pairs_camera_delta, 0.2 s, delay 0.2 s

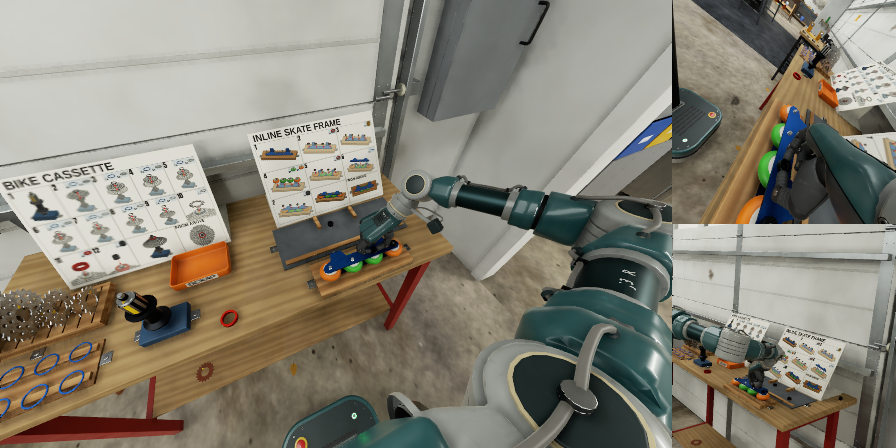R 105 78 639, 1 67 74, -95 24 -20, 6, tips 17 32 106, 18 62 108, 7 44 66, -10 40 59, -21 40 53. Base. Head -23 48. Camera 577, 0 -67 -74

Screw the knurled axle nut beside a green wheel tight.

position x=+2 y=+1 z=+0 rotation rx=+0.6 ry=+26.5 rz=+29.8 grip=-6 thumb thumb_x=+1 thumb_y=+10 thumb_z=-5 index index_x=+2 index_y=-12 index_z=-6 middle middle_x=+0 middle_y=+1 middle_z=-4 ring ring_x=+0 ring_y=+1 ring_z=-2 little little_x=+0 little_y=+1 little_z=-1 | base forward=+0 left=+0 turn_left=+0.0 | head pan=+0.1 tilt=+0.0
